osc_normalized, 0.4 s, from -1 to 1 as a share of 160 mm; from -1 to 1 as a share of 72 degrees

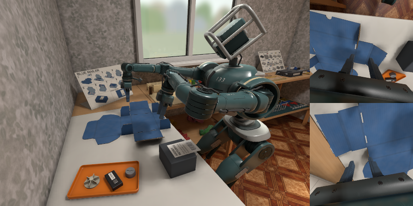R 594 -241 111, 8 5 -100, -8 100 4, 42. L 418 32 115, 29 1 -96, -7 100 -1, 42. Base. Camera 536 751 495, -12 -91 -40, -99 14 -3

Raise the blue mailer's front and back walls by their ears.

[0.220, 0.150, -0.162, -0.015, 0.037, 0.000, 0.26, -0.159, -0.133, -0.171, 0.030, -0.214, 0.001, 0.27, 0.000, 0.000, 0.000]
